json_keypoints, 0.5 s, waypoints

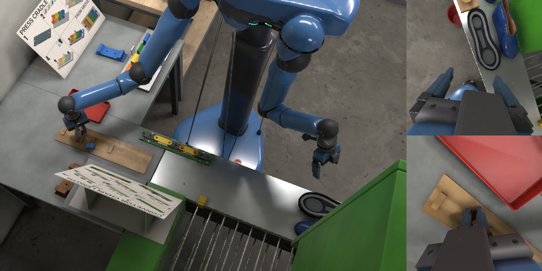R 522 -484 23, -1 0 -100, -88 48 0, 15. L 195 511 195, 13 35 -93, 93 -36 0, 94. Base. Camera 930 333 1589, -39 -20 -90, -51 86 4
{"right": {"points": [522.9, -483.8, 142.9, 537.6, -492.4, 22.9, 507.0, -475.9, 23.0]}, "left": {"points": [179.3, 469.4, 306.1, 248.1, 490.6, 194.4, 141.8, 531.8, 195.0]}, "base": [0.0, 0.0, 0.000]}

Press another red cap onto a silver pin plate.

{"right": {"points": [519.8, -477.5, 174.6, 528.2, -482.7, 54.6, 510.2, -472.9, 54.7]}, "left": {"points": [179.4, 469.4, 306.1, 248.1, 490.5, 194.4, 141.9, 531.8, 194.9]}, "base": [-0.1, -0.1, 0.000]}
